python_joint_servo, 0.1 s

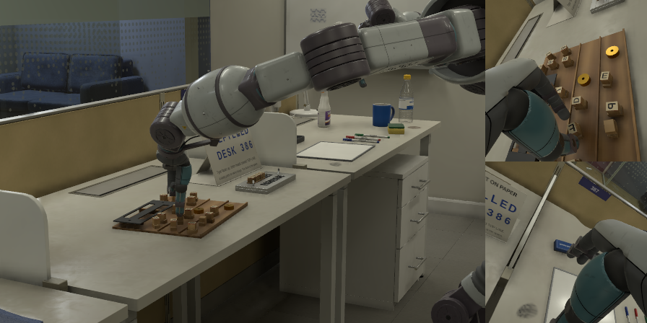R joints 77 55 -34 129 52 -97 51, 647 -248 288, 0 0 -100, 100 0 0, 119, tips 21 -14 152, 30 130 154, 6 130 155. L joints 102 84 -95 86 125 -45 -64, 631 608 52, 1 1 -100, -69 72 0, 13, tips 21 -34 154, 23 -82 155, 9 -54 93. Torso joints 420. Base. Camera -602 2032 555, 58 -79 -20, -81 -59 0
right.servo_j([1.349, 0.965, -0.600, 2.254, 0.902, -1.700, 0.887])
right.gripper.move(0.119)
right.move_thumb(0.021, -0.014, 0.152)
right.move_index(0.030, 0.130, 0.154)
right.move_middle(0.006, 0.130, 0.155)
left.servo_j([1.774, 1.469, -1.662, 1.506, 2.181, -0.783, -1.126])
left.gripper.move(0.013)
left.move_thumb(0.021, -0.034, 0.154)
left.move_index(0.023, -0.082, 0.155)
left.move_middle(0.009, -0.054, 0.093)
torso.move(0.420)
base.move(0.000, 0.000, 0.000)

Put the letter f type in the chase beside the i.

right.servo_j([1.348, 0.964, -0.601, 2.254, 0.901, -1.700, 0.887])
left.servo_j([1.743, 1.458, -1.653, 1.494, 2.194, -0.764, -1.144])
left.gripper.move(0.014)
left.move_middle(0.009, -0.055, 0.092)
